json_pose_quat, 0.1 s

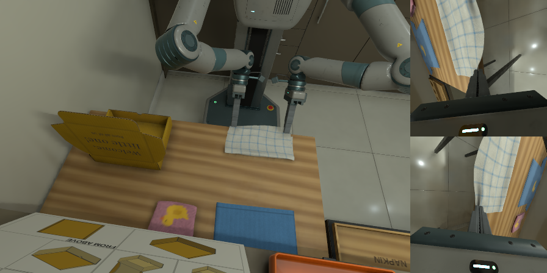R 466 -84 13, 64 0 -77, 77 -1 64, 0. L 470 135 14, 64 -1 -76, -76 0 -64, 2. Base. Camera 1050 -135 835, -52 -6 -85, -13 99 1
{"right": {"position": [0.466, -0.084, 0.013], "rotation": [0.242, 0.668, 0.661, 0.242], "gripper": 0.000}, "left": {"position": [0.470, 0.135, 0.014], "rotation": [0.241, -0.662, 0.667, -0.245], "gripper": 0.002}, "base": [0.000, 0.000, 0.000]}

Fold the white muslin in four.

{"right": {"position": [0.467, -0.084, 0.012]}, "left": {"position": [0.469, 0.135, 0.012], "rotation": [0.241, -0.661, 0.668, -0.243], "gripper": 0.000}}
